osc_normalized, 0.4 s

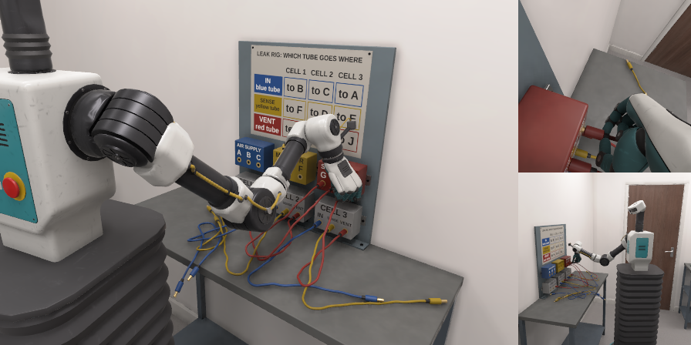R 562 -421 182, 40 21 -89, -34 -87 -36, 0, tips 15 36 106, 19 55 108, 7 45 63, -10 43 56, -22 42 51. Base. Camera -452 -602 636, 86 37 -36, 40 -91 1

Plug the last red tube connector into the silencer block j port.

[0.028, 0.003, -0.004, 0.000, 0.000, 0.000, 1.00, 0.000, 0.000, 0.000, 0.000, 0.000, 0.000, 0.000, 0.000, 0.000, 0.000, 0.000, 0.000, 0.000, 0.000, 0.000, 0.000, 0.000, 0.000]
